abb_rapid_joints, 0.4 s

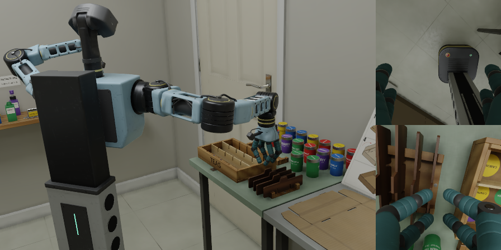R joints 92 124 -99 113 -93 83 110, 235 -562 90, 1 1 -100, 51 86 1, 12, tips 19 -14 131, 19 14 131, -19 14 131, -19 -14 131. L joints 139 63 -111 125 -59 98 -30, 346 222 293, 0 0 -100, 0 -100 0, 112, tips 19 66 131, 19 -66 131, -19 -66 131, -19 66 131. Torso joints 666. Base. Camera -1005 -790 649, 87 37 -31, 37 -93 -7
T_ROB_R: MoveAbsJ [92.0,123.7,-98.9,112.8,-93.4,83.4,110.3], vmax, fine, tool0;
T_ROB_R: g_MoveTo 11.9;
T_ROB_R: Set_thumb [18.6,-14.3,131.1];
T_ROB_R: Set_index [18.6,13.8,131.0];
T_ROB_R: Set_middle [-18.6,13.8,130.9];
T_ROB_R: Set_ring [-18.6,-14.2,131.3];
T_ROB_L: MoveAbsJ [139.3,63.3,-110.9,125.1,-59.1,97.6,-30.1], vmax, fine, tool0;
T_ROB_L: g_MoveTo 111.7;
T_ROB_L: Set_thumb [18.6,66.1,131.0];
T_ROB_L: Set_index [18.6,-66.1,131.0];
T_ROB_L: Set_middle [-18.6,-66.1,131.0];
T_ROB_L: Set_ring [-18.6,66.1,131.0];
Set_torso [666.2];
Set_base [0.0,0.0,0.0];

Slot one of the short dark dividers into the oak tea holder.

T_ROB_R: MoveAbsJ [94.0,125.3,-100.7,111.7,-94.5,83.7,117.8], vmax, fine, tool0;
T_ROB_R: g_MoveTo 12.2;
T_ROB_R: Set_thumb [18.6,-14.7,131.5];
T_ROB_R: Set_index [18.6,13.8,131.2];
T_ROB_R: Set_middle [-18.6,14.1,131.1];
T_ROB_R: Set_ring [-18.6,-14.8,131.2];
T_ROB_L: MoveAbsJ [139.2,63.4,-110.9,125.2,-59.1,97.6,-30.1], vmax, fine, tool0;
